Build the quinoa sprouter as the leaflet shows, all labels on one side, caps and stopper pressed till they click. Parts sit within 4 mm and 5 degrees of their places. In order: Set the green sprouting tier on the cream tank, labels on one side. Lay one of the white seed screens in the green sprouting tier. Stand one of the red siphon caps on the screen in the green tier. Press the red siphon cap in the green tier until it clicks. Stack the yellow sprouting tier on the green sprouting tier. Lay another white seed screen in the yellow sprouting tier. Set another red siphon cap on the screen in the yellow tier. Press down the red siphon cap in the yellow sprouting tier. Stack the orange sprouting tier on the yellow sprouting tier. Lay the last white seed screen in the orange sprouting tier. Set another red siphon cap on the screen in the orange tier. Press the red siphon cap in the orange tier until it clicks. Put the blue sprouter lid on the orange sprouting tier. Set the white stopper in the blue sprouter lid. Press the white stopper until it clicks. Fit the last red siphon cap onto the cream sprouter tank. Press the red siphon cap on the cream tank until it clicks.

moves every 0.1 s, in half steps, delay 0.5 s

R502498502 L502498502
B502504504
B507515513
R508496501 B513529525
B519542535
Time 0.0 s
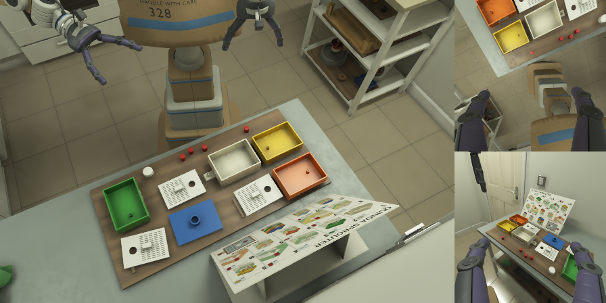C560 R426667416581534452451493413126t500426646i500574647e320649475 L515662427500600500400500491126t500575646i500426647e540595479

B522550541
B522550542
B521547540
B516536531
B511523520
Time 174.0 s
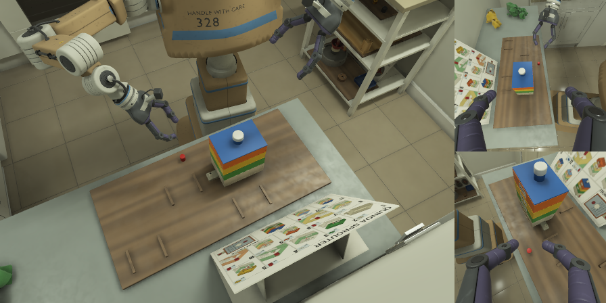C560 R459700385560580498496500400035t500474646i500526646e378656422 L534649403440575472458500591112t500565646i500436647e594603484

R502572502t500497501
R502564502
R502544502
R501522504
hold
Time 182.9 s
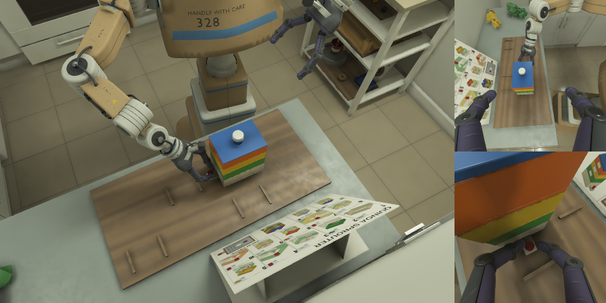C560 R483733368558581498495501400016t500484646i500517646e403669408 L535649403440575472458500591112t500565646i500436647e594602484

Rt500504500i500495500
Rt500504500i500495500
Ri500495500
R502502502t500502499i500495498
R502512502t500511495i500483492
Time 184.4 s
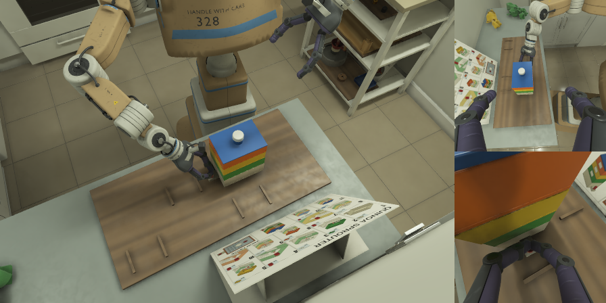C560 R483734368560580498495500400000t500495645i500505646e404670408 L535649404440575472458500591112t500565646i500436647e593602483

R493494503500500500500t500506496i500487492
R491488503t500490501i500508500
R495490503t500485501i500516501
R499502506498500500500i500515502
R501518506498500498500
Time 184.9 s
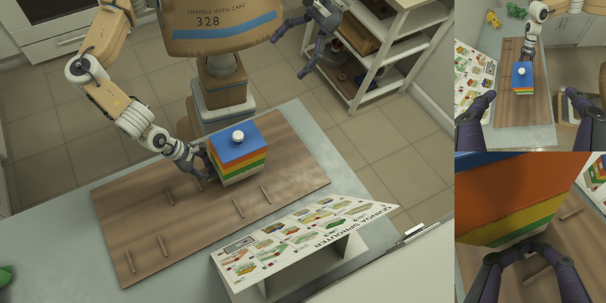C560 R484734368560580498495501400000t500495645i500505645e404670408 L535649404440575472458500591112t500565646i500436647e593603483

R501524504
R500518502
R500510502
hold
R501498504
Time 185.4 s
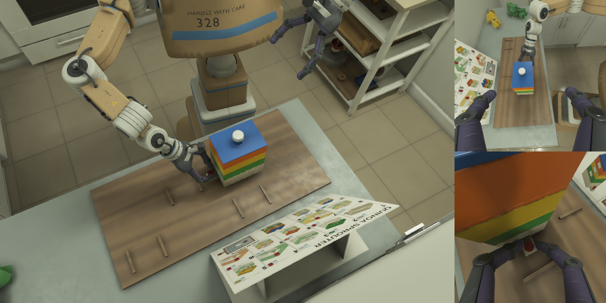C560 R483734368560580498495500400020t500481646i500518646e403670409 L535649403440575472458500591112t500565646i500436647e594602484

hold
hold
Rt500504500i500495500
hold
Rt500504500i500495500
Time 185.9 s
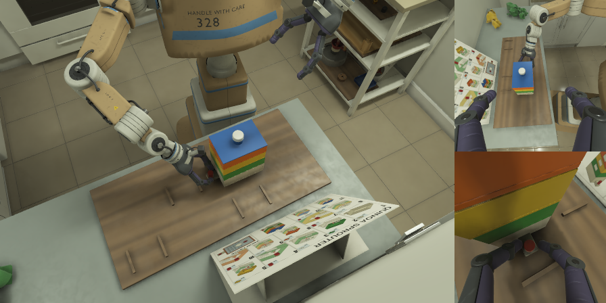C560 R483738368560580498495501400024t500479646i500520647e403673409 L535649403440575472458500591112t500565646i500436647e594602484

Rt500504500i500495500
Rt500501500i500497499
Rt500506498i500490496
Rt500512495i500482492
Rt500515493i500479490
R500494502
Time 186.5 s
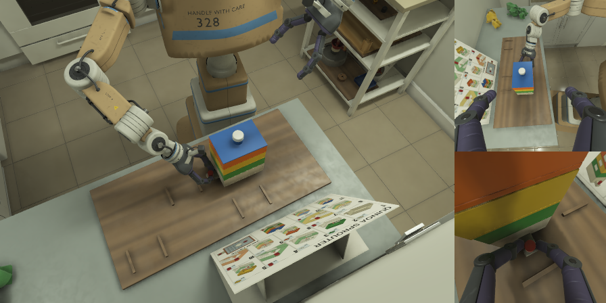C560 R483738368560580498495500400015t500483646i500515647e403673409 L535649403440575472458500591112t500565646i500436647e594602484

R498488502t500515494i500479490
R498486502
R498488502498500500500
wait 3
R500496502
R500498502
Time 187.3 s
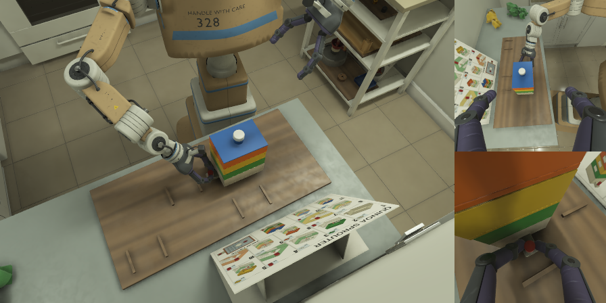C560 R483738368560580498495501400011t500485646i500513646e403673409 L535649403440575472458500591112t500565646i500436647e594602484

R498500502
R498500502
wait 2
Rt500511495i500484493
Rt500504498i500494498
Rt500499500i500501500
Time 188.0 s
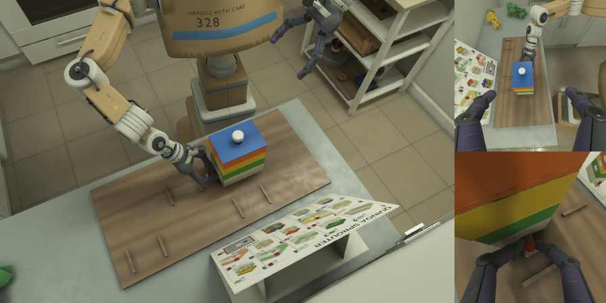C560 R483738368560580497495500400011t500485646i500513646e403673409 L535649403440575472458500591112t500565646i500436647e594602484

Rt500497500i500503500
R499498504t500496500i500505500
Rt500483500i500519500
hold
Rt500489500
Rt500495500
Ri500502500
R503492505t500496500
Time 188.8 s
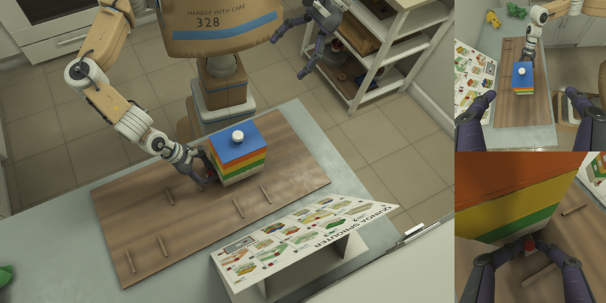C560 R483738368560580497495500400018t500481646i500516646e403673409 L535649403440575472458500591112t500565646i500436647e594602484

R499470508
R490446515t500495501
R465446531
R440460549e431482528
R422474561t500501500e417484540
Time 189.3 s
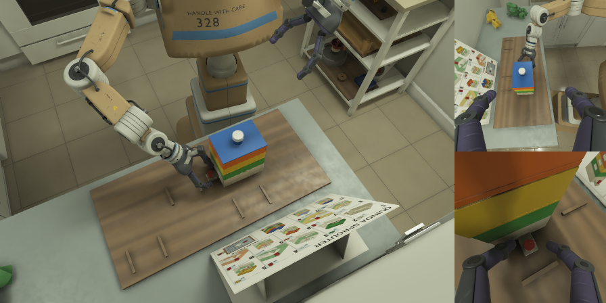C560 R482739368560580497495500400048t500469646i500533646e402673409 L534649403440575472458500591112t500565646i500436647e594602484

R417480562t500502500
R415484564
R415484566t500502500
R419486562
R426488557
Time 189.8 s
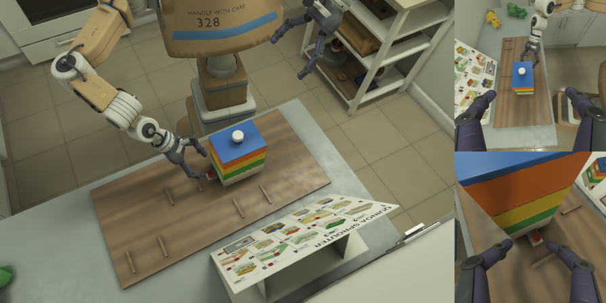C560 R476729374560580497495499400053t500464646i500533646e393669413 L535649403440575472458500591112t500565646i500436647e594602484

R433488552
R447490542
R467492527
hold
hold
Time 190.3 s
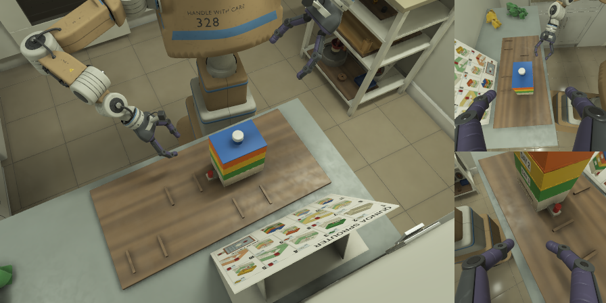C560 R454725389560580496495499400050t500466646i500533646e371666429 L534649403440575472458500591112t500565646i500436647e594602484

hold
hold
hold
hold
hold
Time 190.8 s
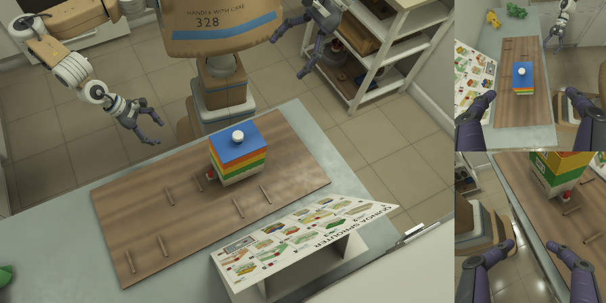C560 R442723398561579497495500400050t500466646i500533646e362663440 L534649403440575472458500591112t500565646i500436647e594603484

hold
hold
hold
hold
hold
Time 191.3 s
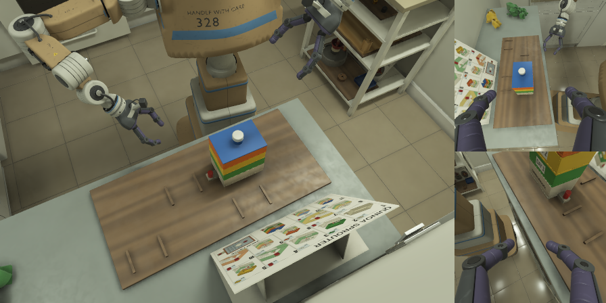C560 R442724398561580497495500400050t500466646i500533646e363663440 L534649403440575472458500591112t500565646i500436647e594603484

hold
hold
hold
hold
hold
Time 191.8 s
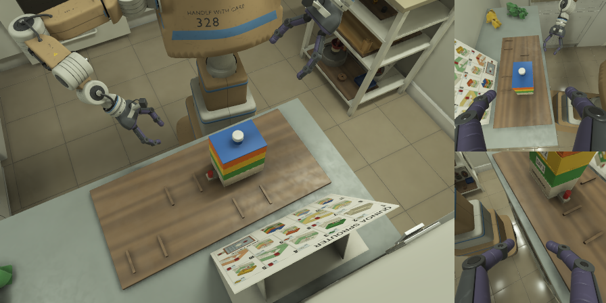C560 R442724398561580497495500400050t500466646i500533646e363663440 L534649403440575472458500591112t500565646i500436647e594603484

done
